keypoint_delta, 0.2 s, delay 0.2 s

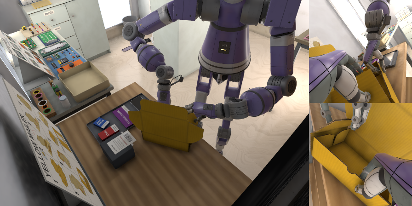R -2 832 725, 0 100 1, -18 1 -98, 0, tips 15 39 123, 20 52 125, 5 51 124, -12 47 120. L 105 757 641, -50 86 14, 82 52 -23, 50, tips 16 -15 124, 21 -80 125, 4 -80 125, -13 -81 122. Base. Camera 883, -6 71 70, 100 8 0

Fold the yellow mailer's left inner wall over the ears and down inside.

R500506501500500501500500501t500524489i499479489m499498499r501497498 L573487452484491504504499498t500491499i500504500m500501500r500502500 B500500500
